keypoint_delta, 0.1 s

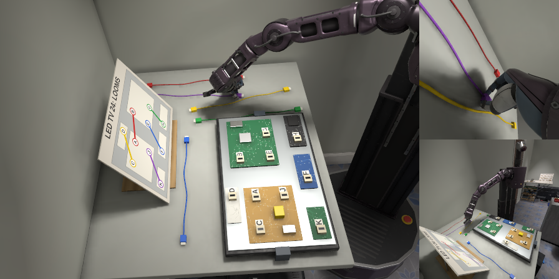R 45 1027 1049, 37 93 2, 6 -4 100, 6, tips 13 27 104, 13 52 105, 6 38 53, -8 36 47, -19 35 43. Base. Camera 1040, -5 78 63, 100 6 0

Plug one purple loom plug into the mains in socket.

R500496500500500506499500494t502513496i502487496m500500500r500500500l500500500 B500500500
